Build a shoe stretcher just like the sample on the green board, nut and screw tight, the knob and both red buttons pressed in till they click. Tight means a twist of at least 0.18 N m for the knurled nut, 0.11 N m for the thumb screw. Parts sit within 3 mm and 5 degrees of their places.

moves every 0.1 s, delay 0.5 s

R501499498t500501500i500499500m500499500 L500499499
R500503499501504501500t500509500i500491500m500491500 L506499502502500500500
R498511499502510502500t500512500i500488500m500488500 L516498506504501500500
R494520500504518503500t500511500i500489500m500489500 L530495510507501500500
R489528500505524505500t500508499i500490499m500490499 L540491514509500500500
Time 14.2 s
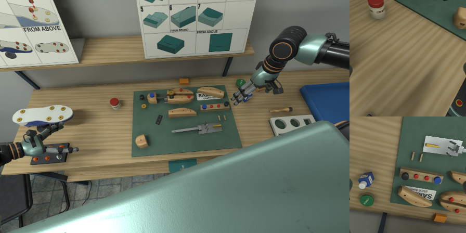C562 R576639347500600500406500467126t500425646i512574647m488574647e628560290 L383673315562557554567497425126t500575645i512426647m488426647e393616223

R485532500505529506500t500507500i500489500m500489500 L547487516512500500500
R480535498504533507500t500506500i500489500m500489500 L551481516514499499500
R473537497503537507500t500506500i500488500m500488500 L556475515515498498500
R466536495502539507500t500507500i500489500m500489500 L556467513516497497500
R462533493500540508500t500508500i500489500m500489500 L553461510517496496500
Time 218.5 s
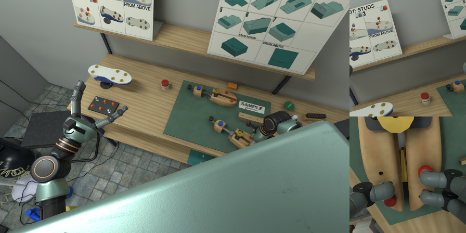C562 R597706323500600501560500580025t500478630i512520630m488521630e616604258 L442613325543490590587531462126t500575645i512426647m488426647e438630197

hold
R500502499i500503504
hold
R500503499i500504504
Ri500504504
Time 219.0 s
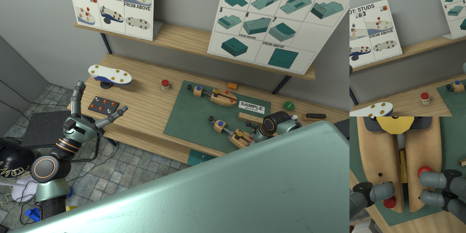C562 R597706323500600501560499580025t500478630i512520629m488521630e616605258 L442613325543490590587531462126t500575645i512426647m488426647e438630197

hold
Ri500505505
hold
R500501499
R500495499500500500500i500505505
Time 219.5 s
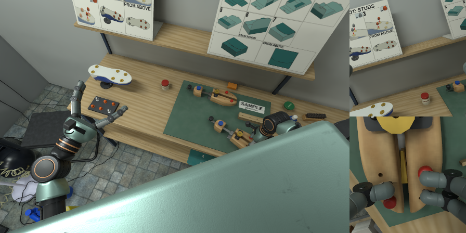C562 R598707323500600501560499580025t500478630i512520629m488521630e616605258 L442613325543489590587531462126t500575645i512426647m488426647e438630197

R500487499501500499500t500496500i500510504m500504500
R501476501505500496500t500491501i500515502m500509500
R502467501509500493500t500491501i500507498m500509500
R501466500512500491500i500502497
R500472500513500490500
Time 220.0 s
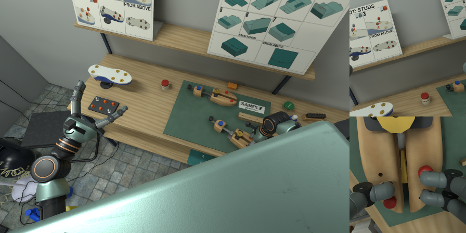C562 R598706323500600501560499580026t500478630i512521631m488521630e617604258 L442613325543489590587531462126t500575645i512426647m488426647e438630197

R500481500510500493500t500499499i500498498
R500487501506500496500t500500499
R500494501503500498500
R500498500
hold
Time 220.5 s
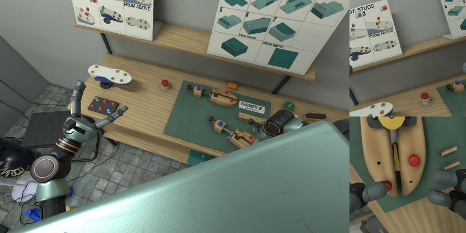C562 R598693323510598515559482579044t500469630i512531632m488529630e627588260 L442613325543490590587531462126t500575645i512426647m488426647e438630197

hold
hold
hold
hold
hold
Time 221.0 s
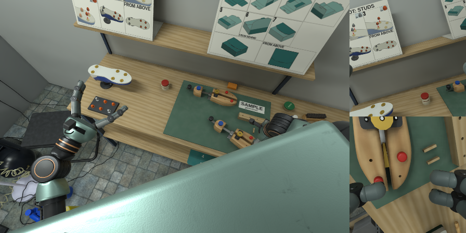C562 R599689324516596523558472577044t500469629i512530630m488530630e628584260 L442613325543490590587531462126t500575645i512426647m488426647e438630196

hold
hold
hold
hold
hold
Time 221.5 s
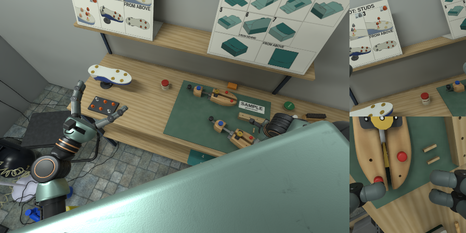C562 R599689324516596523558472577044t500469629i512530630m488530630e628584260 L442613325543490590587531462126t500575645i512426647m488426647e438630197

hold
hold
hold
hold
hold
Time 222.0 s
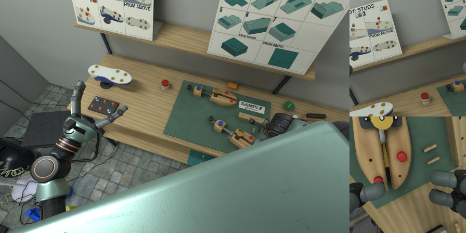C562 R599689324516596523558472577044t500469629i512530630m488530630e628584260 L442613325543490590587531462126t500575645i512426647m488426647e438630197

done
